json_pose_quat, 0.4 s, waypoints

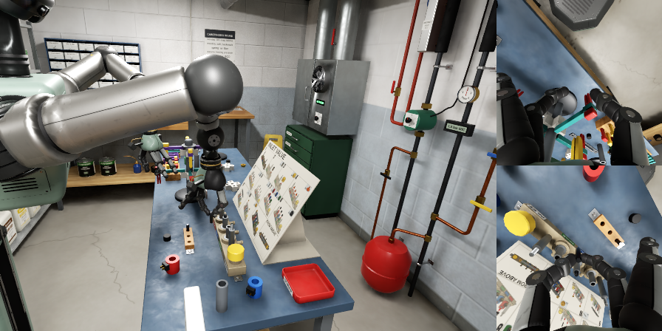R 476 -105 130, 0 1 -100, -59 80 0, 3, tips 0 -13 144, 23 93 137, 0 9 145, -23 94 136. L 368 246 153, 0 0 -100, -52 85 1, 32, tips 0 26 145, 23 -101 131, 0 -24 146, -23 -102 129. Base. Camera 204 -818 564, 45 82 -35, 88 -47 5
{"right": {"position": [0.476, -0.105, 0.130], "rotation": [0.003, -0.313, 0.950, 0.002], "gripper": 0.003, "thumb": [0.000, -0.013, 0.144], "index": [0.023, 0.093, 0.137], "middle": [0.000, 0.009, 0.145], "ring": [-0.023, 0.094, 0.136]}, "left": {"position": [0.368, 0.246, 0.153], "rotation": [0.001, 0.271, -0.963, -0.002], "gripper": 0.032, "thumb": [0.000, 0.026, 0.145], "index": [0.023, -0.101, 0.131], "middle": [0.000, -0.024, 0.146], "ring": [-0.023, -0.102, 0.129]}, "base": [0.000, 0.000, 0.000]}

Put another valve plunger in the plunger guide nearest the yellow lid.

{"right": {"position": [0.523, -0.130, 0.131], "rotation": [0.001, -0.275, 0.962, 0.000], "gripper": 0.000, "thumb": [0.000, 0.006, 0.134], "index": [0.023, 0.085, 0.142], "middle": [0.000, -0.021, 0.127], "ring": [-0.023, 0.084, 0.143]}, "left": {"gripper": 0.033, "thumb": [0.000, 0.026, 0.144], "index": [0.023, -0.103, 0.129]}}
